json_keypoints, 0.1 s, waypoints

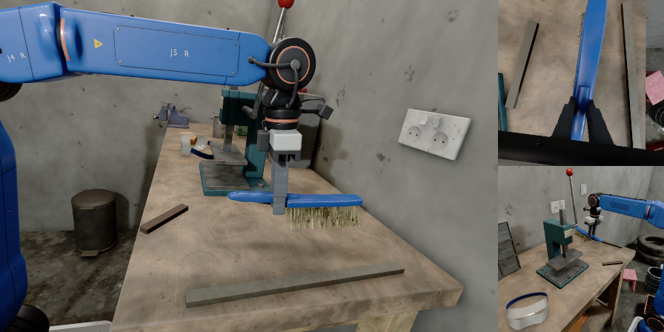R 829 -102 82, 12 -1 -99, -18 -98 -1, 22. Camera 626 -547 321, 27 91 -32, 96 -24 13
{"arm": {"points": [814.9, -100.9, 200.8, 833.0, -81.9, 81.9, 825.4, -122.7, 81.5]}}

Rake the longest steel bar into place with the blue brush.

{"arm": {"points": [781.6, -156.4, 200.8, 800.1, -158.2, 81.8, 785.8, -173.5, 81.6]}}
